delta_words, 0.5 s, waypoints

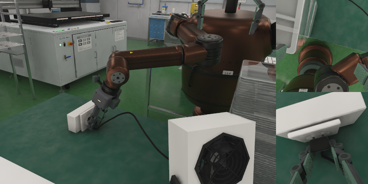R -159 472 733, -37 90 21, 48 0 88, 35. L 269 88 668, 0 100 0, -88 0 47, 138. Camera 1269, 1 41 91, 100 -3 0

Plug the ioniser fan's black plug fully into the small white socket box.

R left 28 down 14 away 16 tipaway 2 ccw 1 tipleft 2 close 35 L left 3 down 1 near 1 tipaway 0
